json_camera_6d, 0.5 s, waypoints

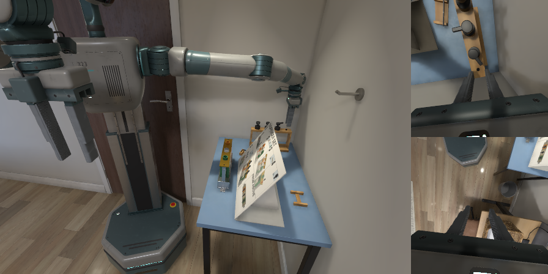R -261 34 388, 2 88 48, 99 5 -13, 52. L 501 -84 1155, 2 88 48, 20 -48 86, 30. Base. Camera 1431, -1 -88 -48
{"right": {"position": [-0.261, 0.034, 0.388], "rotation": [0.138, -0.481, 0.866, 0.990, 0.050, -0.130], "gripper": 0.052}, "left": {"position": [0.501, -0.084, 1.155], "rotation": [-0.979, -0.078, 0.191, 0.204, -0.477, 0.855], "gripper": 0.030}, "base": [0.000, 0.000, 0.000]}

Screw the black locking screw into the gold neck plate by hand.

{"right": {"position": [-0.261, 0.034, 0.388], "rotation": [0.143, -0.472, 0.870, 0.990, 0.056, -0.132], "gripper": 0.052}, "left": {"position": [0.495, -0.076, 1.155], "rotation": [-0.917, -0.171, 0.361, 0.399, -0.437, 0.806], "gripper": 0.030}, "base": [0.000, 0.000, -0.001]}
